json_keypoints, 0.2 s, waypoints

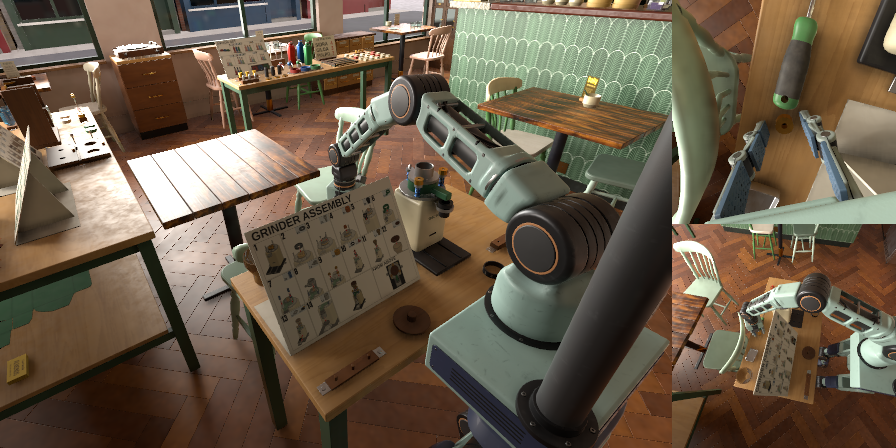R 650 -82 26, 0 0 -100, -86 -50 1, 49. Base. Camera -136 486 734, 68 -46 -57, -58 -82 -3
{"arm": {"points": [650.6, -81.6, 145.5, 679.6, -64.7, 25.3, 620.4, -99.2, 25.7]}, "base": [0.0, 0.0, 0.000]}

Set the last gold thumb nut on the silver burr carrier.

{"arm": {"points": [650.5, -81.6, 146.1, 664.5, -73.5, 26.1, 635.5, -90.4, 26.2]}, "base": [0.0, 0.1, 0.000]}
